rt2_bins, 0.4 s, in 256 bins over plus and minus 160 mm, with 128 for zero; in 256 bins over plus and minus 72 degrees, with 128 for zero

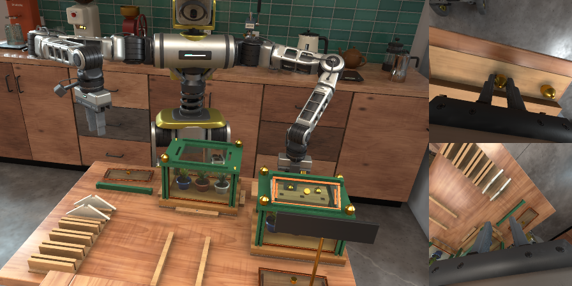R 400 -311 281, 0 1 -100, -74 -67 -1, 35. L 363 331 24, 0 0 -100, 26 96 0, 23. Base. Camera 1378 -117 735, -88 14 -46, 14 99 5

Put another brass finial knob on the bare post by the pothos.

0 128 128 128 128 127 134 174 128 128 144 128 128 128 254 128 128 128
